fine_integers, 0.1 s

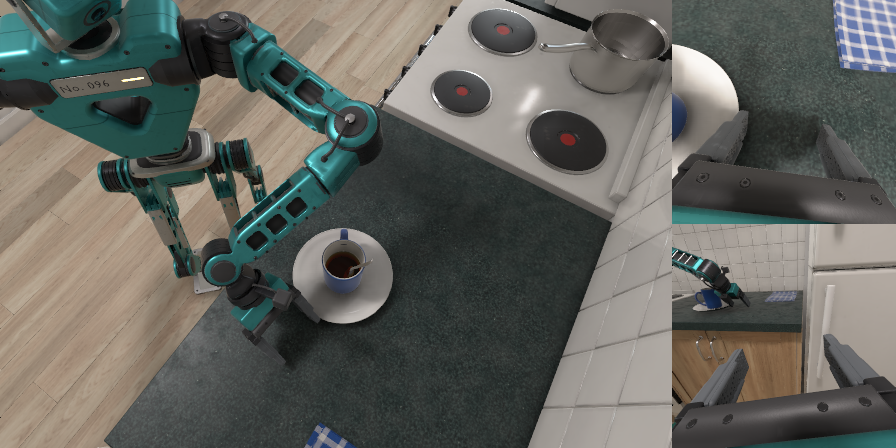R 411 -323 103, 59 80 -12, 81 -58 13, 94. L 546 241 26, 51 41 -75, 63 -78 0, 86. Camera 691 279 775, -42 10 -90, 21 98 1
41141,-32327,10305,-17493,-10306,-16546,9400,54601,24073,2558,-25811,-9162,-9747,8587

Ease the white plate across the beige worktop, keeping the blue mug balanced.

41137,-32277,10357,-17495,-10315,-16547,9400,53086,25335,2470,-25858,-9265,-9485,8626
